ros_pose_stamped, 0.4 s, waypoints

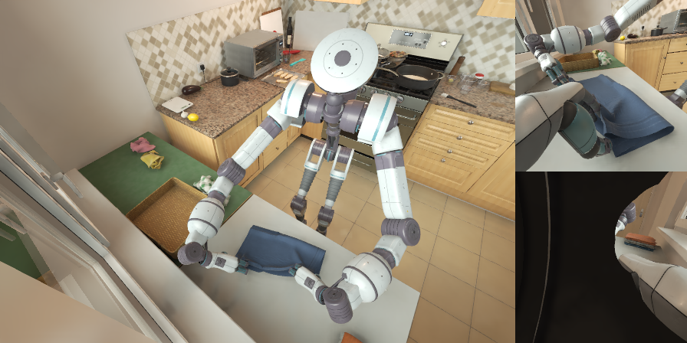R 765 -161 792, -43 11 -89, 0 99 12, 50, tips 22 23 154, 30 93 155, 6 93 154. L 666 135 792, -45 -11 -89, 0 99 -12, 49, tips 21 -23 153, 30 -93 155, 6 -93 155. Base. Camera 1103 174 1859, -60 -36 -71, -48 87 -4
right_pose: {position: {x: 0.7651, y: -0.1614, z: 0.7917}, orientation: {x: 0.016, y: -0.973, z: -0.060, w: 0.221}}
right_gripper: {position: 0.0500}
right_thumb: {thumb_x: 0.0216, thumb_y: 0.0227, thumb_z: 0.1537}
right_index: {index_x: 0.0298, index_y: 0.0931, index_z: 0.1550}
right_middle: {middle_x: 0.0057, middle_y: 0.0930, middle_z: 0.1544}
left_pose: {position: {x: 0.6664, y: 0.1353, z: 0.7919}, orientation: {x: -0.012, y: -0.972, z: 0.060, w: 0.228}}
left_gripper: {position: 0.0493}
left_thumb: {thumb_x: 0.0212, thumb_y: -0.0231, thumb_z: 0.1533}
left_index: {index_x: 0.0298, index_y: -0.0927, index_z: 0.1547}
left_middle: {middle_x: 0.0058, middle_y: -0.0928, middle_z: 0.1547}
base: {forward: 0.0000, left: 0.0000, turn_left: 0.000}

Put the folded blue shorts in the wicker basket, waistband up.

right_pose: {position: {x: 0.7923, y: -0.1611, z: 0.7989}, orientation: {x: 0.010, y: -0.985, z: -0.062, w: 0.159}}
right_gripper: {position: 0.0503}
right_thumb: {thumb_x: 0.0214, thumb_y: 0.0221, thumb_z: 0.1530}
right_index: {index_x: 0.0297, index_y: 0.0934, index_z: 0.1550}
right_middle: {middle_x: 0.0058, middle_y: 0.0927, middle_z: 0.1543}
left_pose: {position: {x: 0.6935, y: 0.1361, z: 0.8009}, orientation: {x: -0.009, y: -0.983, z: 0.061, w: 0.172}}
left_gripper: {position: 0.0497}
left_thumb: {thumb_x: 0.0209, thumb_y: -0.0221, thumb_z: 0.1536}
left_index: {index_x: 0.0299, index_y: -0.0927, index_z: 0.1547}
left_middle: {middle_x: 0.0062, middle_y: -0.0932, middle_z: 0.1547}
base: {forward: -0.0001, left: 0.0000, turn_left: 0.000}
